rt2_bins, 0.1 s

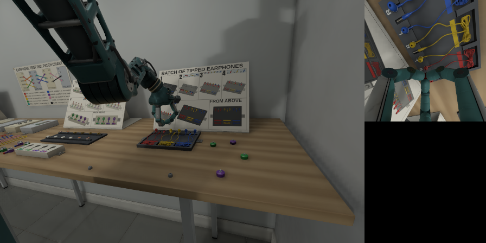R 258 484 46, 0 8 -100, -100 -7 0, 6, tips 0 -11 136, 10 6 135, -10 6 136. Base. Camera 195 -172 255, 20 93 -30, 97 -24 -10

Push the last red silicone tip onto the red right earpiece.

0 128 128 128 128 128 128 255 128 128 128 128 127 127 128 129 129 128 128 128
